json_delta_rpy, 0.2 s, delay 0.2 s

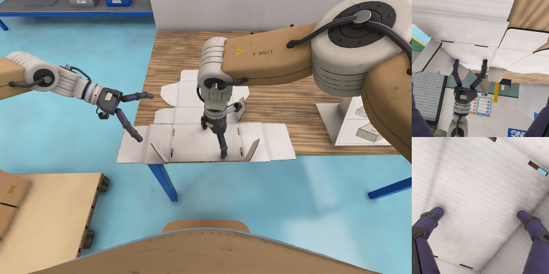R 409 -23 17, 0 0 -100, -89 -45 0, 111, tips 0 -63 146, 0 64 146. L 457 180 81, -7 -84 -54, 98 3 -18, 126, tips 0 100 127, 0 -101 130. Base. Head 0 57. Camera 91 3 536, 54 0 -84, 0 -100 0

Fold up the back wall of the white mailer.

{"right": {"position": {"x": -0.9, "y": -0.6, "z": 1.8}, "rotation": {"roll": 0.0, "pitch": -4.1, "yaw": 0.0}, "grip": 0.85, "thumb": {"thumb_x": 0.0, "thumb_y": -1.0, "thumb_z": -0.3}}, "left": {"position": {"x": 0.2, "y": 4.1, "z": -7.8}, "rotation": {"roll": -1.6, "pitch": 4.0, "yaw": 0.4}}}
